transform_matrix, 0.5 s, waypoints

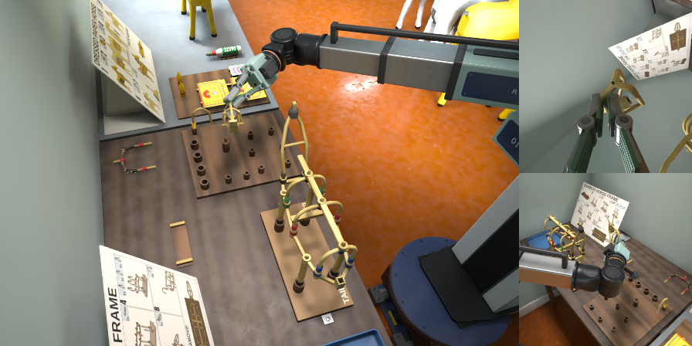R 736 -340 298, 77 63 -9, -47 47 -75, 5. Base. Camera 884 317 884, -20 -59 -79, -96 29 3
matrix: 0.433 -0.470 0.769 0.736 -0.614 0.470 0.634 -0.340 -0.660 -0.747 -0.085 0.298; gripper: 0.005
base: 0.000 0.000 0.000

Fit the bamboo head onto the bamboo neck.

matrix: 0.548 -0.508 0.665 0.636 -0.425 0.516 0.744 -0.315 -0.721 -0.690 0.067 0.370; gripper: 0.000
base: -0.001 0.000 0.000
